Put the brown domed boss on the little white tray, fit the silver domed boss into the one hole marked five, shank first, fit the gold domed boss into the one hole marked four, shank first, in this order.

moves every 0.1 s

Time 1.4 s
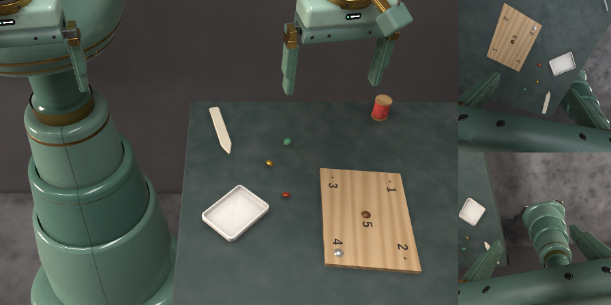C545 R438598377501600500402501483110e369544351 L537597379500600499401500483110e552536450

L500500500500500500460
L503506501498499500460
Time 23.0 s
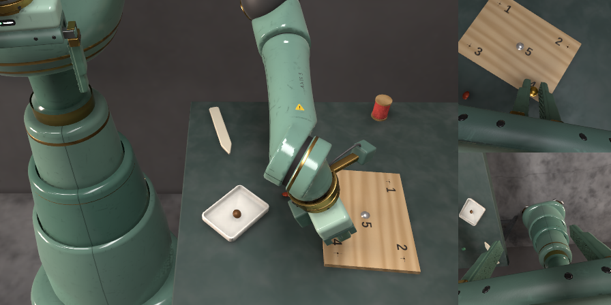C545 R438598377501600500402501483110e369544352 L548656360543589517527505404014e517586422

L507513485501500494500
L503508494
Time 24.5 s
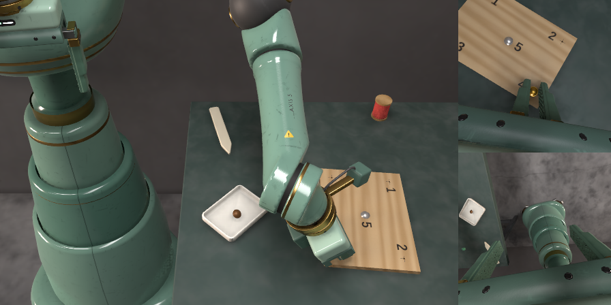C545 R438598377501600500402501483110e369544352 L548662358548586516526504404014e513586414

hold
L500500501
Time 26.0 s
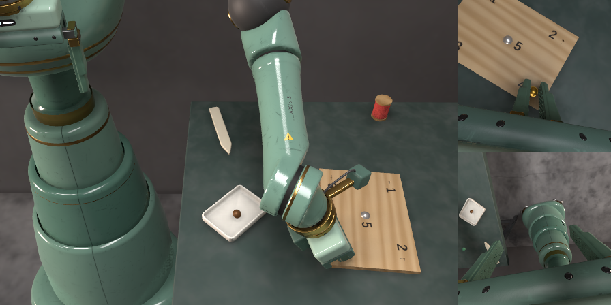C545 R438598377501600500402501483110e369544352 L549663358548586516526504404014e512586414

L500501500
hold
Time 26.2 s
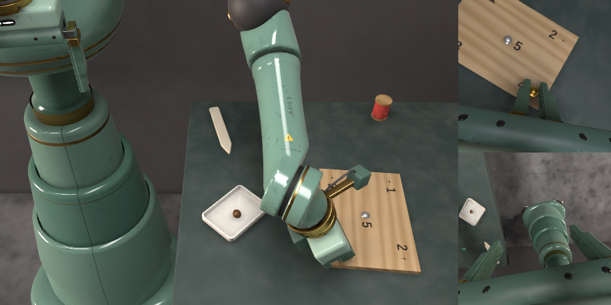C545 R437598377501600500402501483110e369544352 L549664358548586516526504404014e512586414

hold
L499500501500500500510
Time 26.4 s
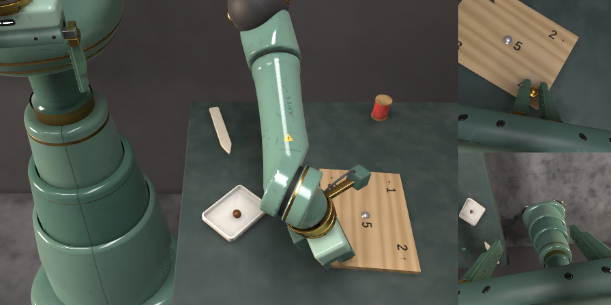C545 R438598377501600500402501483110e369544352 L549664358548586516526504404014e512585414

L499500501500500500508
hold
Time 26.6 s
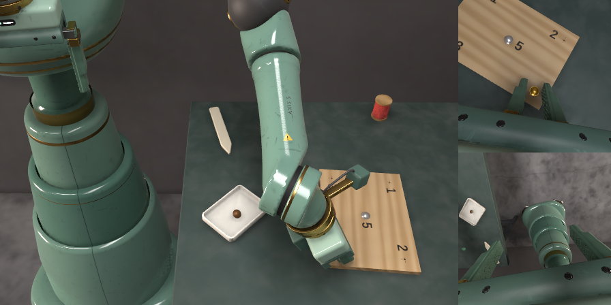C545 R438598377501600500402501483110e369544352 L548664358548586516526504404022e512586414

hold
hold
L500497500
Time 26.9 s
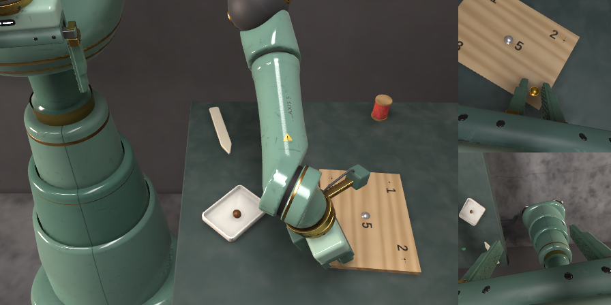C545 R438598377501600500402501483110e369544352 L548664358548586516526504404022e512586414

L500493500
L499485501
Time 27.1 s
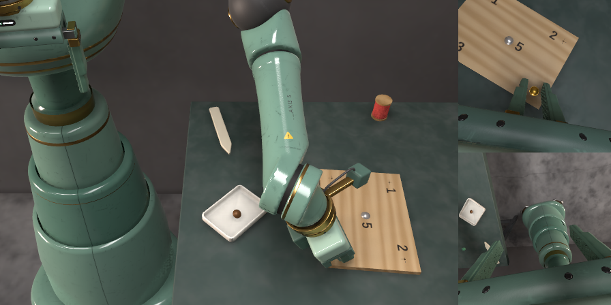C545 R438598377501600500402501483110e369544352 L548662358548586516526504404022e513586415

L495477503e509501513
L489472507e509503518
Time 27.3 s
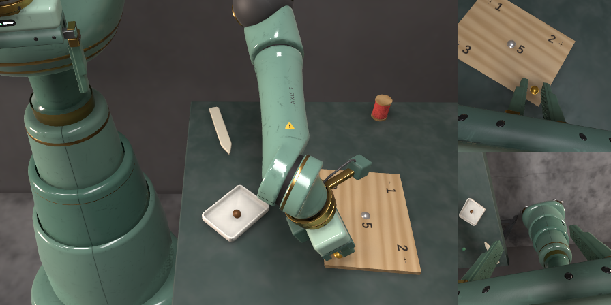C545 R438598377501600500402501483110e369544352 L547657358548586516526504403022e515586418

L485470511e505505519
L486476511
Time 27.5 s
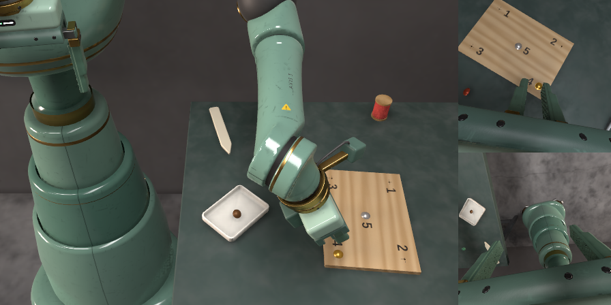C545 R438598377501600500402501483110e369544352 L544651360548586516526503403022e516587423

L489483508
L494492505
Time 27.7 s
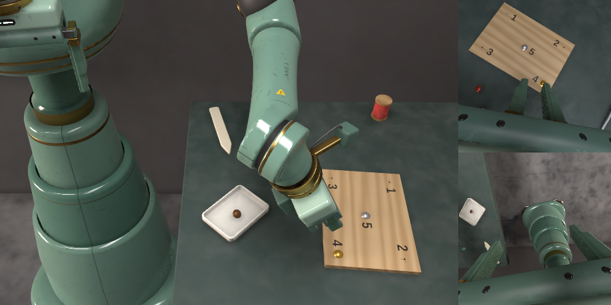C545 R437598377501600500402501483110e369544352 L542647362548586516526503403022e516588425

L498498502
hold
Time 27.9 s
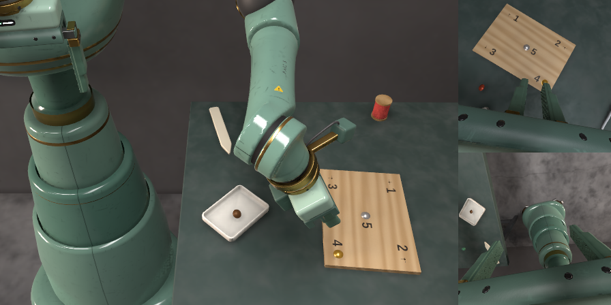C545 R438598377501600500402501483110e369544352 L541646363548586516526504403022e515588426

hold
hold
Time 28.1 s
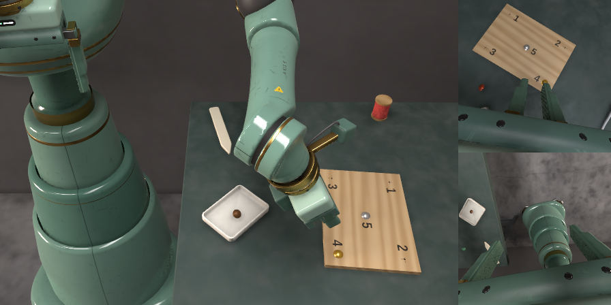C545 R438598377501600500402501483110e369544352 L541646363548586516526504403022e515588425

hold
hold
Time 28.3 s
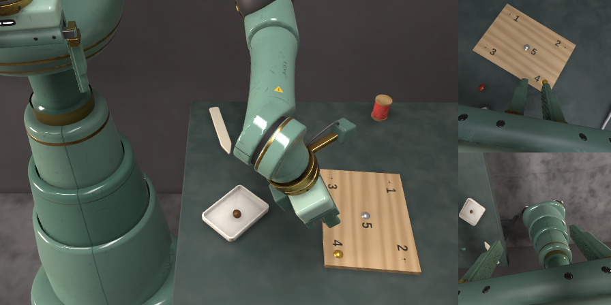C545 R438598377501600500402501483110e369544352 L541646363548586516526504403022e515588425

hold
hold
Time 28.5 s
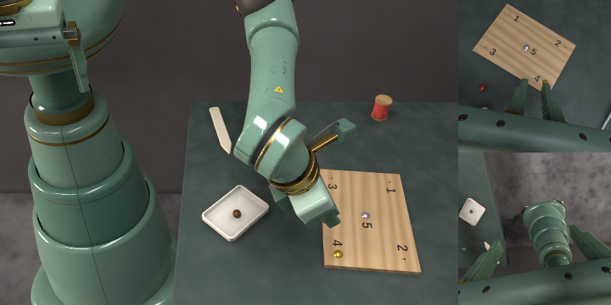C545 R438598377501600500402501483110e369544352 L541646363548586516526504404022e515588425

hold
hold
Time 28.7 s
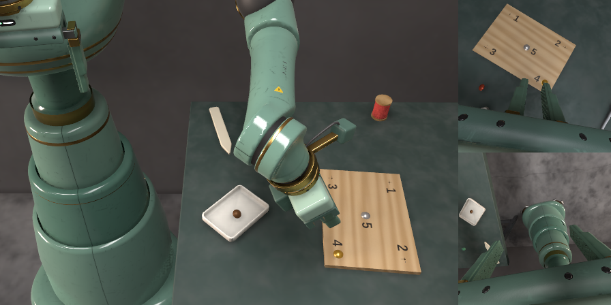C545 R438598377501600500402501483110e369544352 L541646363548586516526504404022e515588425

done
